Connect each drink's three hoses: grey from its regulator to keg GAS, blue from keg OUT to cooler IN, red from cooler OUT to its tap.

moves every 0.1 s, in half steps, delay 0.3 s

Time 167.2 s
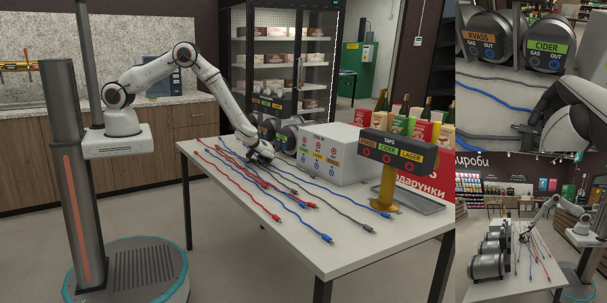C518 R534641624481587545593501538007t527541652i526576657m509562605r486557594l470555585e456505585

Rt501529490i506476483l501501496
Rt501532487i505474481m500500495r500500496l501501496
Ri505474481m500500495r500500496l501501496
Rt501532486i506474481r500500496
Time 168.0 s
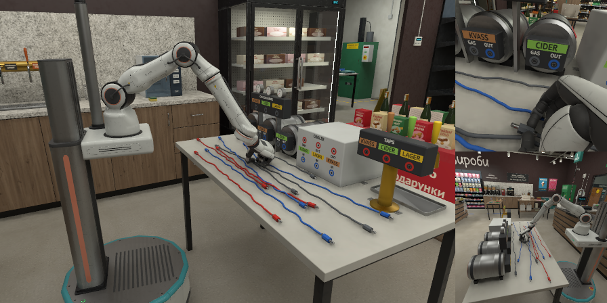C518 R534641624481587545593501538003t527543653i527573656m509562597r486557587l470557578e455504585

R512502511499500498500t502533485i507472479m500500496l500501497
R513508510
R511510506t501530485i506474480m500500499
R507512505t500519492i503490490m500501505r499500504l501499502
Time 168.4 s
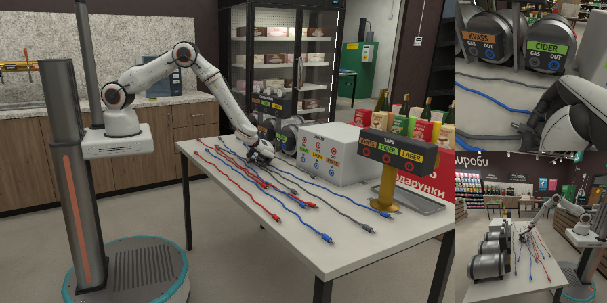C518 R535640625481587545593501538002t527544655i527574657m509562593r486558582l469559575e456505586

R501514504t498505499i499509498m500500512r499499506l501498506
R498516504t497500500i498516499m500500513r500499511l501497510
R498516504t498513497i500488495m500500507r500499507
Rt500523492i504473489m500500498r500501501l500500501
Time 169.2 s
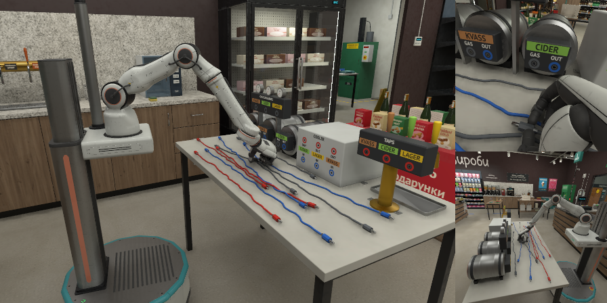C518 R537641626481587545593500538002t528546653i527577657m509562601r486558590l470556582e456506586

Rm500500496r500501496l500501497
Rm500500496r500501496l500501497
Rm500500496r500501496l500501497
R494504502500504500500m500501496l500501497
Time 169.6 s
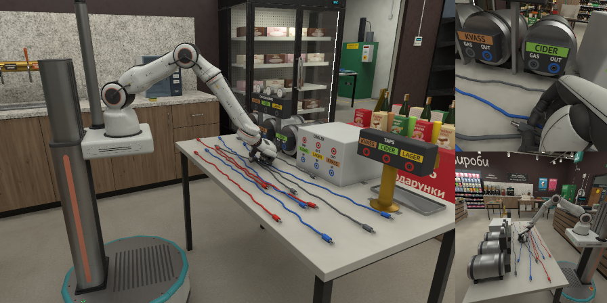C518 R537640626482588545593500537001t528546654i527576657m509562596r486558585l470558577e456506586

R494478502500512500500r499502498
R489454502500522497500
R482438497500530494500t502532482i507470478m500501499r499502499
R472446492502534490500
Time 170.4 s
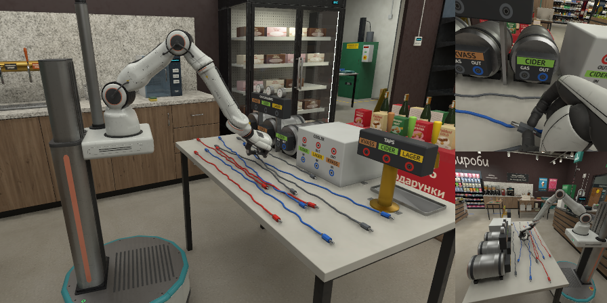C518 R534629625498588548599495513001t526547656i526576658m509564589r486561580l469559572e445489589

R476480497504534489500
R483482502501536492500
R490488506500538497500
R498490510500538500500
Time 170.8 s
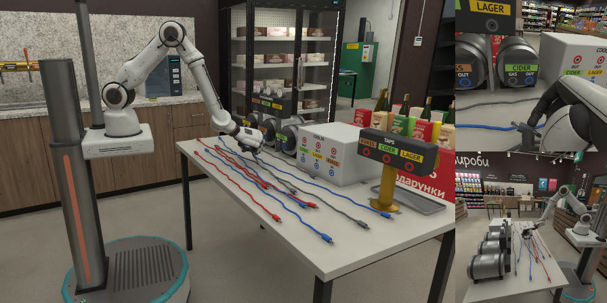C518 R529624624517586549598487488001t526547656i526576658m509564589r486561580l469559572e440482593

R506492513500538503500
R512494516498536507500
R517496517497534508500
R520498520498532510500
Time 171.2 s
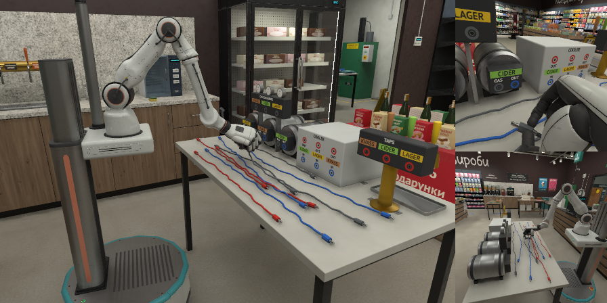C518 R528622624532585542591485461001t526547656i526576658m509564589r486561580l469559572e436479602

R523500520498530510500
R524500519496528511500
R524500519498526513500
R524500519499526511500
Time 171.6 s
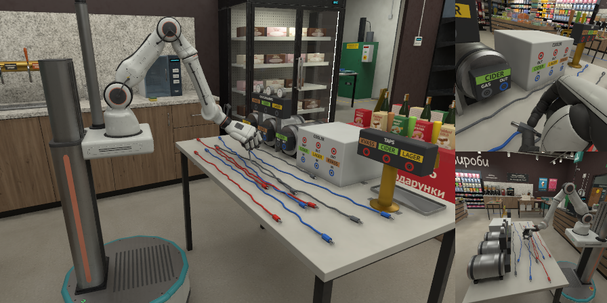C518 R532622627535588533579491440001t526547656i526576658m509564589r486561580l469559572e434480611

R523500517498526510500
R523500517496526511500
R528502518498526513500
R533506519498528513500
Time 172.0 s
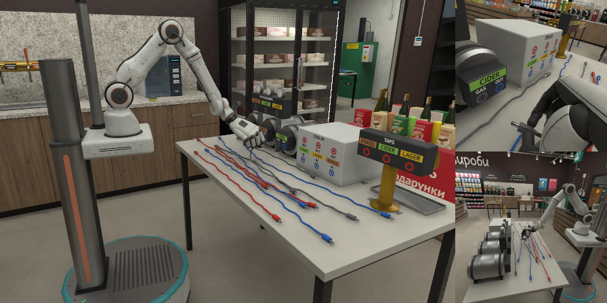C518 R537623631533591525566496425001t526547656i526576658m509564589r486561580l469559572e435483617

R534508521498528510500
R535510523498522507500
R527510516500514503500
R512504508500506500500
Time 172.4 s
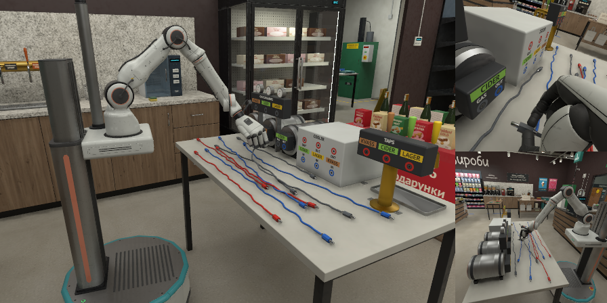C518 R542624634530594518552500415001t526547656i526576658m509564589r486561580l469559572e439488621

hold
Rt502528484i506473481m500501499r500501498l500500499
Rt501524487i505477484m500501497r500501497l500501498
Rt500520490i504481488m500501496l500501498
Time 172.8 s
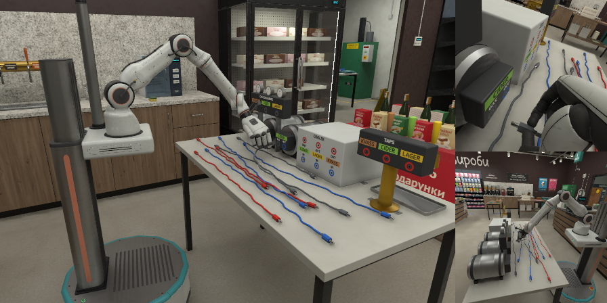C518 R548626638529595513542500409001t526547656i526576658m509564589r486561580l469559572e443495625

Rt500516492i503484490m500500498r500501498
R499498496m500500501r500501500l501500500
hold
Rr499500501l501499502
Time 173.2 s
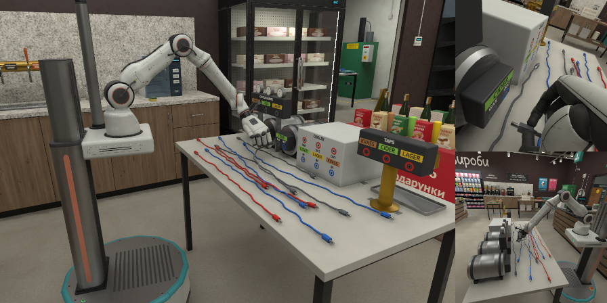C518 R548626637529595514542500409002t526547656i526576658m509565587r486562577l468560571e443495625

hold
R499498498
R503498500500502500500m500499501
R516496507502506499500
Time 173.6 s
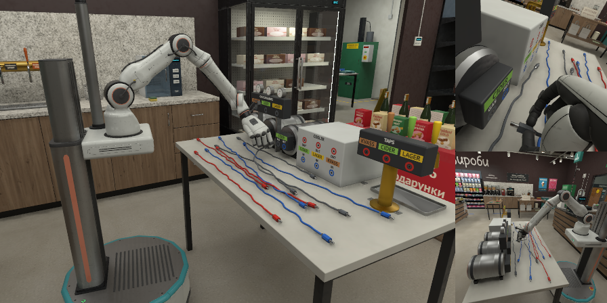C518 R548626637529595514542500409002t526547656i529576658m509565588r485562578l469560572e443495625

R530494514502510496500
R534496515502508496500
R530498514503504497500t502518491i501482489r500500501
R516496507502502499500
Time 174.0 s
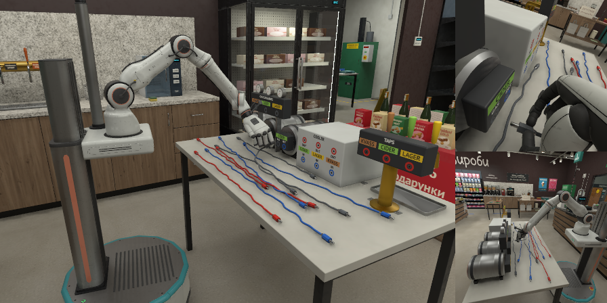C518 R552625639531594513538500408002t526547656i529576658m509564588r485562579l468560572e445498626

Rt502521489i502480487
Rt503524487i503477484
Rt503527485i504475482
Rt504531483i506472479
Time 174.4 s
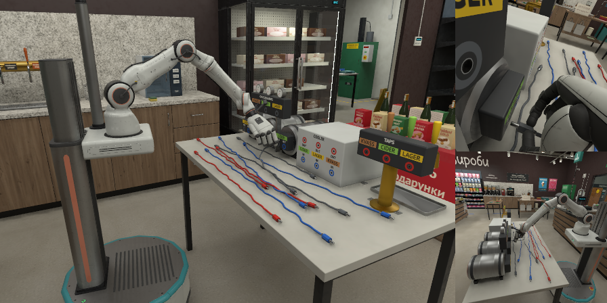C518 R556625641532594513536501407002t526547656i528576658m509564588r485561580l469560572e446501627

Rt505532481i507470477
Rr500500499
R500498500502496496500i507470478
R501496502503494495500
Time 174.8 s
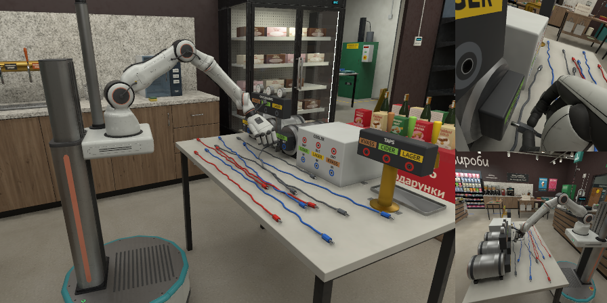C518 R556625641532594513536501407001t526547656i526576658m509564588r485561580l469560572e446501627

R501496502502496496500
R504498502
R504500502
R504500499
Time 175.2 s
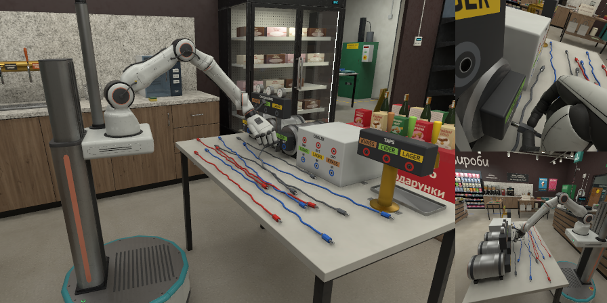C518 R557625641534593515539501408001t526547656i526576658m509564588r486561579l469559572e446500626

R503498500500500500500
R503496500
R504494502
R504494502
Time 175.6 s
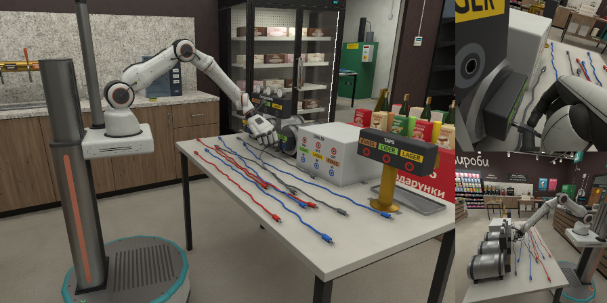C518 R558625642534593515539501408001t526547656i526576658m509564588r486561579l469559572e446501627

R506494500
R506494500
R507492502
R508492503
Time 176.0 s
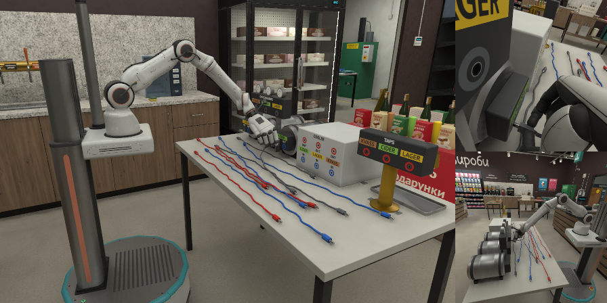C518 R558625642534593515539500408001t525547656i526576658m509564588r486561579l469559572e446501627

R508494503
hold
hold
hold
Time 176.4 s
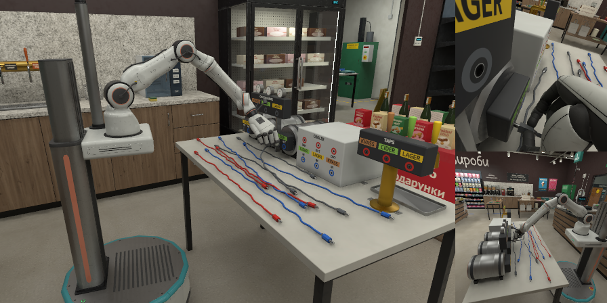C518 R559625642534593515540500408001t525547656i526576658m509564588r486561579l469559572e447502627

R502494499
hold
hold
Rt504525486i505477484
Rt501509496i502491495
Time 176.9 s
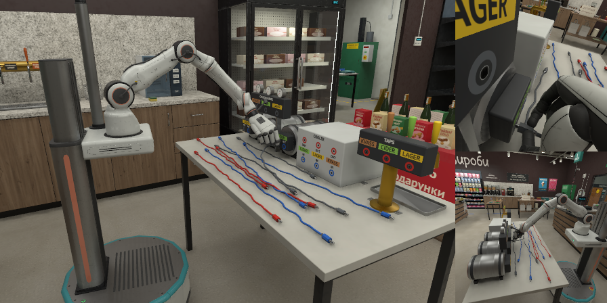C518 R560624643534593515540500408001t526547656i526576658m509564588r486561579l469559572e447502627

Rt500499500i500501500
Rt500498500
Rt500498500i499502500
Rt500497500i499502500
Rt500495499i499507499m500499503r500499502l500499502
Rt500495499i499513498m500499508
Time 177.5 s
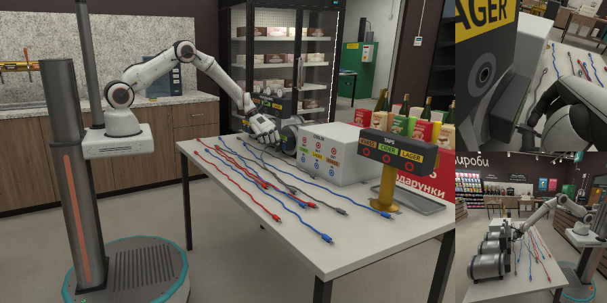C518 R560624643534593515539500408004t525545656i526577659m509564588r486561579l469559572e447502627

Rt499499499i499509498m500499508r500497508l501497507
Rt499502499m499500509r500498505l501499504
Rt499504500m499500508r500498509l501498508
R489504494502498493500m500500503r500499507l501499506
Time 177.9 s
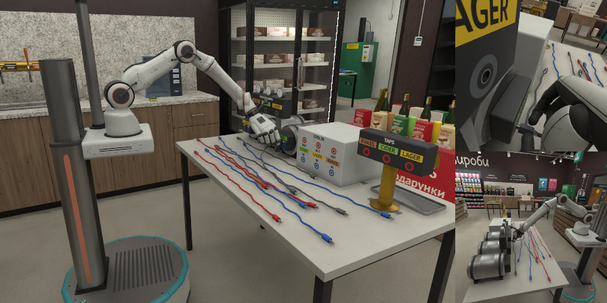C518 R560624643534593515539500408013t525540655i525587657m509563594r486560581l468558574e447502627

R479510491505496488500t500505500i500497500m500499505r500499507l501499506
R472514492507494484500t500505500i501495500
R472514492507494486500m500500504
R482510494503496492500t500503500i501495500
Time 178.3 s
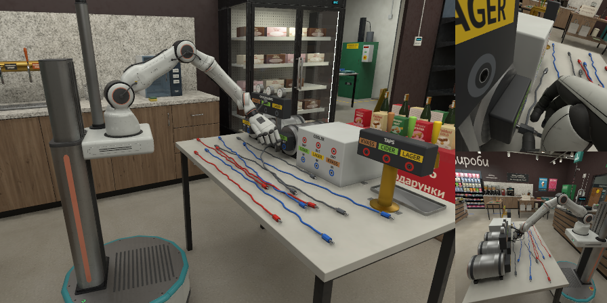C518 R559625642537592516540500408010t524544655i525589657m509562601r486557592l469556583e446500626

Rt500502500i500495500
Rt500503500i500495500
Rt500503500i500495500
R499496498t500504500i501495500
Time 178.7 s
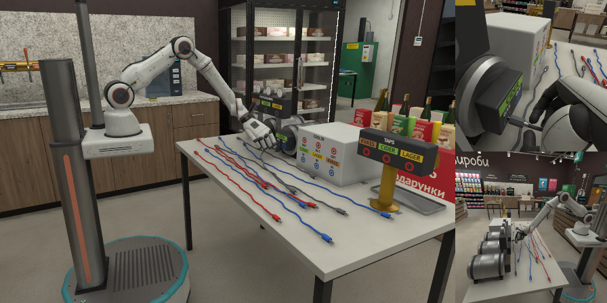C518 R555627641544588521544500410002t524549655i526584657m509562606r486557594l469556585e445498626

R499494498t500504500i501495500
R499492498t500504499i501494499
R500492500t500505499i501494499
R504494502t500501499i500498499
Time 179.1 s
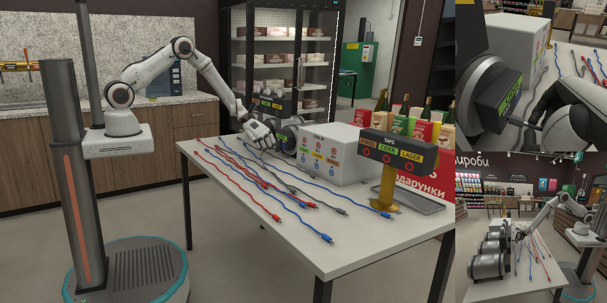C518 R555627641543588521544500410000t524552655i526579658m509562606r486557594l469556585e444498626

R510496505t501513493i502487492m500500498r500500498l501500498
R512496508t503524486i504477484m500499495r500500496l501500496
R513496510t505531481i507470479r500500496
R516496510m500500495r500500496l501501496
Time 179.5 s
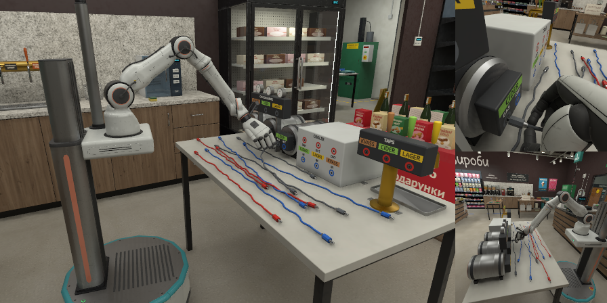C518 R555626642543588521543500410000t524553656i526578658m509562606r486557594l470556585e445498626

R519496510m500500495r500500496l501501496
R522494513t504529483i506471481r500500496
R524492516m500500496r500501496l500501497
R527490519m500500496r500501496l500501497
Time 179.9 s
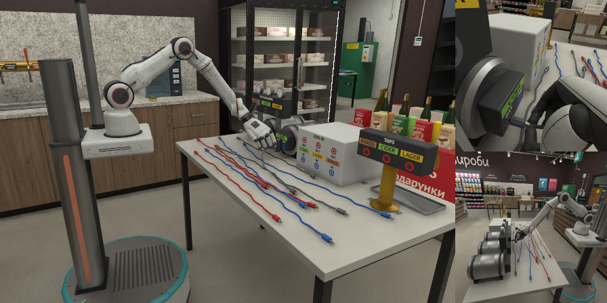C518 R556627642543588521543500410000t525555653i526577656m509562600r486557589l470556580e445499626

R526490515m500500496r500501496l500501497
R527490513m500500496r500501496l500501497
R528490511m500501497
R526490509m500501497r499502498l500501498
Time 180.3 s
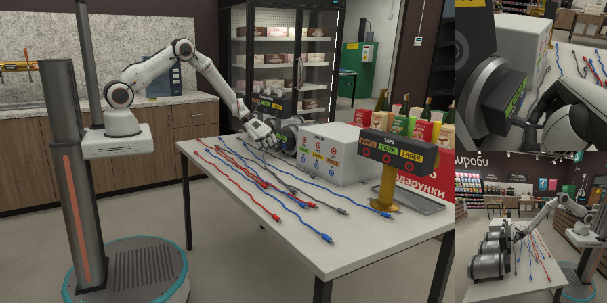C518 R558627643544588521543500410000t525555653i526577656m509562594r486558584l470558576e446500627

R524490506m500502498
R517490504r499502499
R510492502r500502499
R503492500
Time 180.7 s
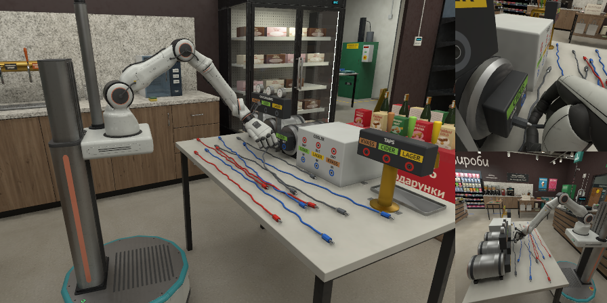C518 R558627643544587521543500410000t522555652i527576656m509562590r486559580l469559573e446500627

R496492498
R496494498
R499494498
hold
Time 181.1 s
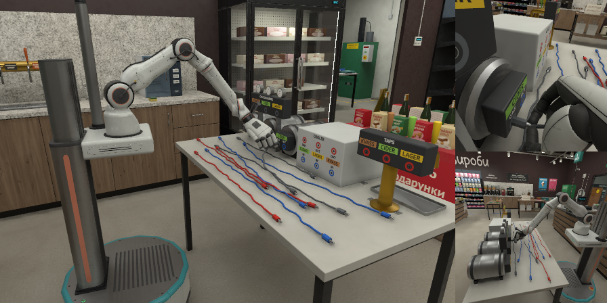C518 R558627643544587521543500410000t523555653i527576656m509564589r486561580l469559572e445499626

Ri506472480
Rt506528484i506472481
Rt505520489i504480487m500499503r500499502l501499502
Rt503505497i501497495m500496507r500499505l501498504
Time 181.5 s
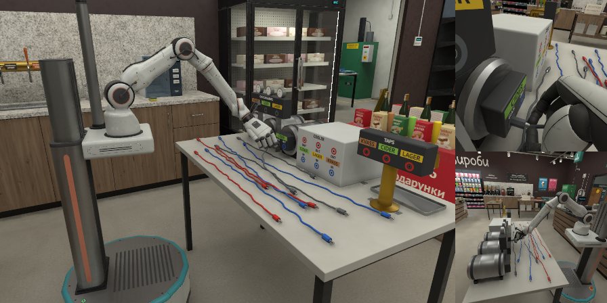C518 R557627642544588521543500410000t523555653i527576656m509564589r486561580l469559572e445499626

Rt502493501i499509500m499499513r500495510l501497510
Rt502492501i498511500m499500508r500497511l501498506
Rt503491502i498510500m500500505l500499504
Rt501495501i499504500m500500503r500501504l500500502
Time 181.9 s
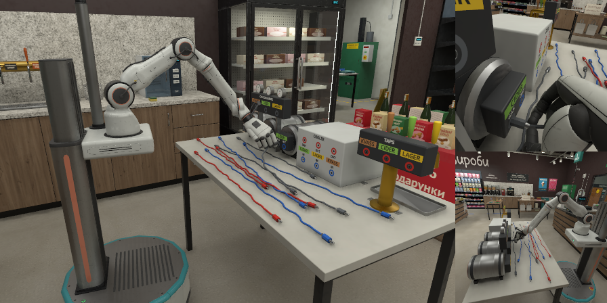C518 R557626643544588521543500410000t522554653i526578656m510561594r486560583l469557575e445499626

Rt500499500i500500501m500500503
R496496498t500498500i500501500m500500503r500500501l501500503
R489476494500496500500t500496500i500504500m500501503
R481454493502488499500
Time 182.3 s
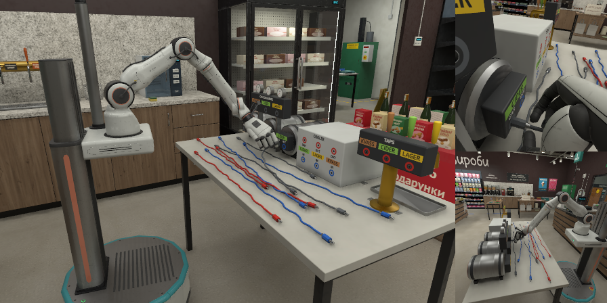C518 R558626643544588521543500410008t525545655i525588656m509561602r486557593l469556582e445499626

R474444504502478493500
R469450519501472489500
R468462530501468486500
R469468537501468483500
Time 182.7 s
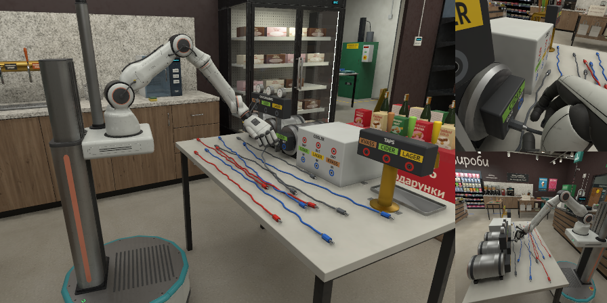C518 R555620642543587524549500413013t525542654i525592657m509562605r486557594l470556584e440490623

R470472539503468485500
R470474539503466485500
R470476539503464485500
R471482540502464487500
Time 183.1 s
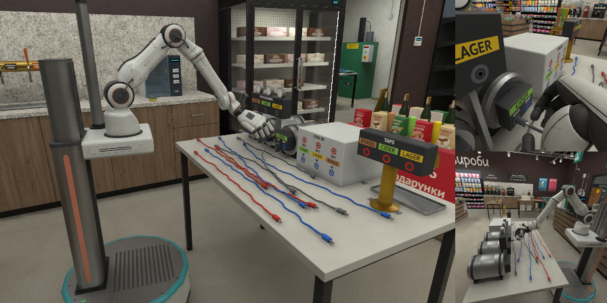C518 R549612649545583533566494425014t525542654i525592657m509562606r486557594l470556584e435484621

R473490542502464493500
R474496541500464497500
R476502542499462498500
R476508542497462503500
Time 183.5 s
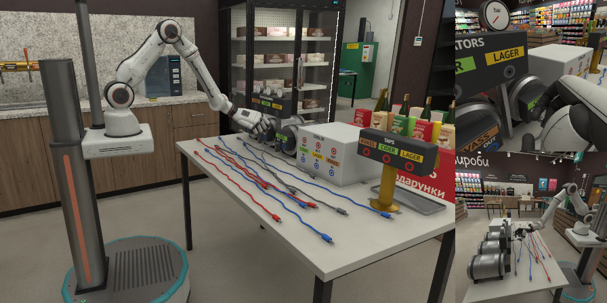C518 R542607660542578546584486447014t525542654i525592657m509562606r486557594l470556584e431480619

R476516542494464505500
R477522541494464508500
R479528540492464509500
R481530540491466511500
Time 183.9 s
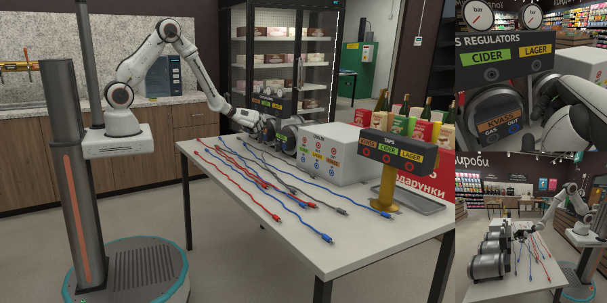C518 R536609670528579554595486472014t525542654i525592657m509562606r486557594l470556584e432480617

R481528540492468512500
R483526536494470511500
R485538531492470509500
R486552530492468509500
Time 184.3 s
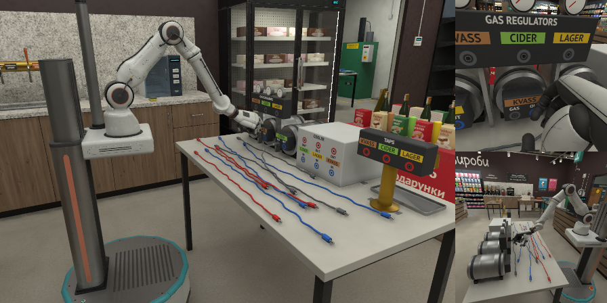C518 R530616679508585553600492498014t525542654i525592657m509562606r486557594l470556584e436484618

R492558518497476505500
R498554504498484501500
R502532499502492499500
R502512499
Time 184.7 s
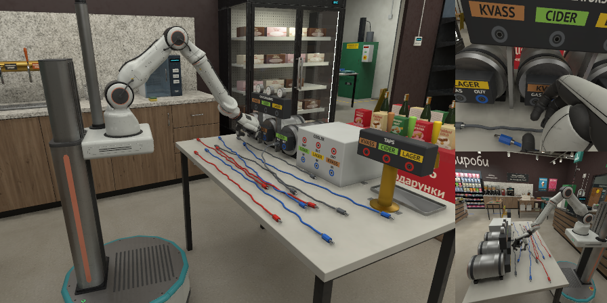C518 R525626686490588547598500521014t525542654i525592657m509562606r486557594l470556584e442491620

hold
hold
R494506518500506500500
R489518536500510500500
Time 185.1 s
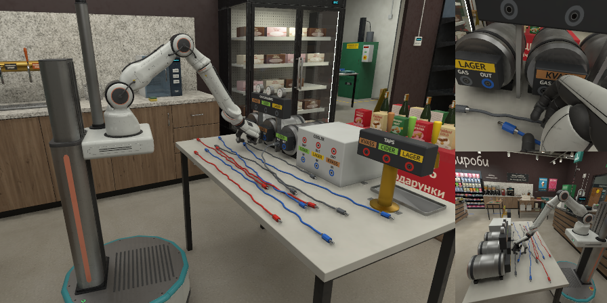C518 R525632686487587547597500526014t525542654i525592657m509562606r486557594l470556584e445495621

R484532546500512500500
R486538541500512500500
R491534526
R498526510
